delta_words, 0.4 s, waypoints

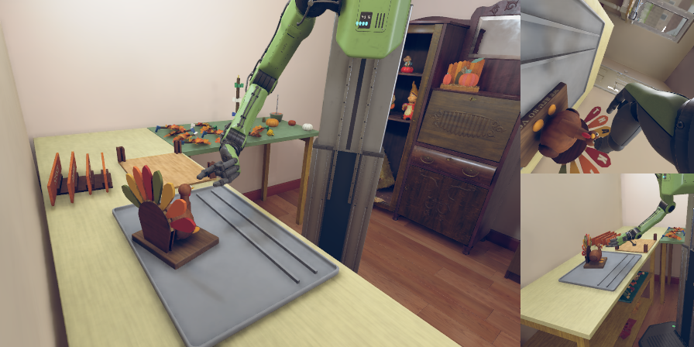R -122 335 762, -66 23 -72, 73 -4 -68, 36, tips 15 11 124, 15 82 126, 7 43 73, -10 40 66. Base. Camera 495, 2 37 93, 100 -6 0

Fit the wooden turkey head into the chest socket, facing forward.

R right 37 up 40 away 40 tipnear 4 ccw 11 tipleft 1 open 1t500500500i500500500m500500501r500500500 B500500500
